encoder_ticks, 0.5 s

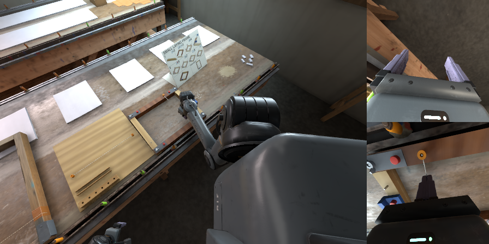R joints -3 -3 59 100 9 -96 -26, 212 -574 836, 0 0 -100, 67 74 0, 1. L joints 8 -2 -15 77 -6 -86 21, 463 128 783, 0 0 -100, 0 100 0, 94. Torso joints 537. Base. Head -83 60. Camera 168 -66 1653, 6 -49 -87, -99 -12 0
2016,2015,2724,3182,2154,960,1748,1,2144,2028,1880,2926,1976,1072,2289,94,537,0,0,2048,1102,2734

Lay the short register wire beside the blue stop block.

2015,2019,2721,3175,2154,957,1751,16,2145,2028,1880,2926,1976,1072,2289,94,537,0,0,2048,1102,2734
